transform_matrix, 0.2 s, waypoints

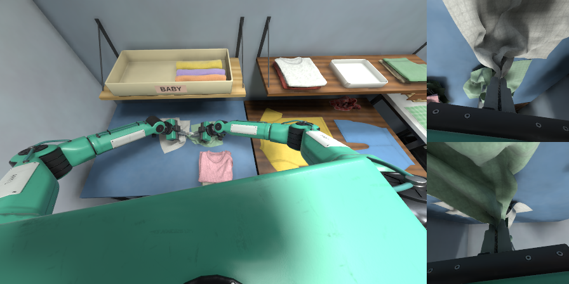R 611 22 67, 26 78 -56, -97 22 -13, 2. L 623 79 86, 23 -51 -83, 95 -7 30, 2. Base. Camera 122 -12 806, 49 -9 -87, -18 -98 0
right matrix: -0.021 -0.965 0.261 0.611 -0.579 0.224 0.784 0.022 -0.815 -0.134 -0.564 0.067; gripper: 0.002
left matrix: 0.211 0.950 0.230 0.623 0.857 -0.067 -0.510 0.079 -0.470 0.305 -0.829 0.086; gripper: 0.002
base: 0.000 0.000 0.000

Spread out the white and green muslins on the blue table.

right matrix: -0.020 -0.966 0.259 0.610 -0.577 0.223 0.786 0.020 -0.817 -0.134 -0.562 0.070; gripper: 0.032
left matrix: 0.209 0.950 0.231 0.623 0.860 -0.066 -0.505 0.081 -0.465 0.304 -0.832 0.085; gripper: 0.001
